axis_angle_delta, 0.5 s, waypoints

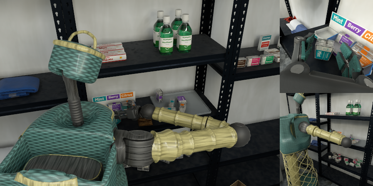R 599 -34 98, 43 82 -38, 86 -49 -9, 71. Base. Camera -702 -350 1046, 85 12 -52, 13 -99 -3

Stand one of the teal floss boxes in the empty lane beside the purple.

position: 2.0 0.0 0.7; rotation: -0.10 0.97 -0.20 42.3; gripper: 6.1
base: 0.0 0.0 0.0
